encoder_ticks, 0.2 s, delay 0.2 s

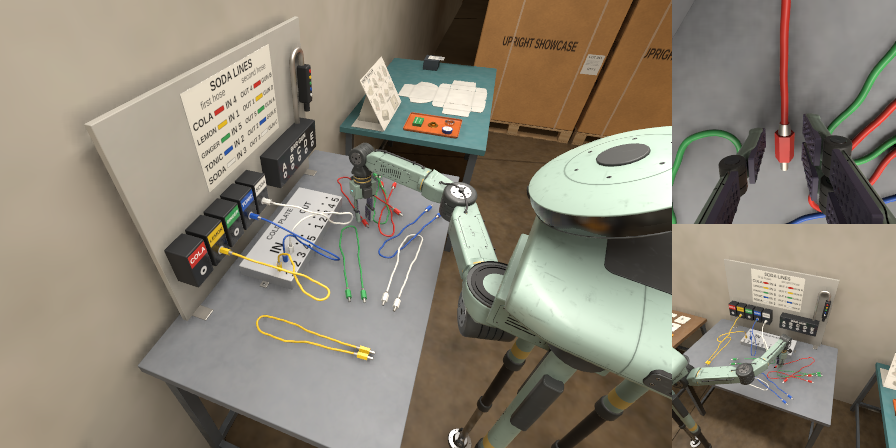R joints 65 96 -90 62 100 -100 -148, 733 -344 30, -13 9 -99, -57 -82 0, 32. Torso joints 618. Base. Camera 247 582 915, 41 -62 -66, -84 -54 -1
2791,3141,1020,2752,3190,908,366,32,618,0,0,2048

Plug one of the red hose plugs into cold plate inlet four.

2792,3134,1010,2754,3188,922,365,32,618,0,0,2048
